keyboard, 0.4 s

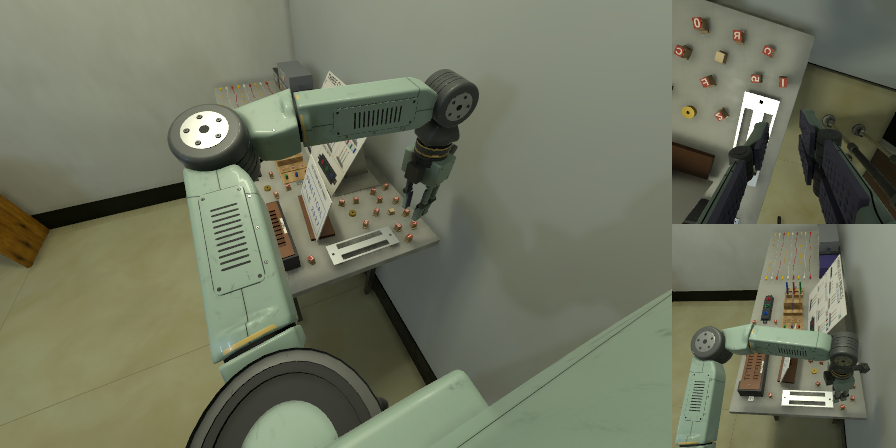R 187 399 413, 3 100 2, 62 0 -79, 30. Base. Camera 1345, 0 75 66, 100 0 0

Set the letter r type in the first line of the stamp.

> d15 f43 w51 k1 q33 l1
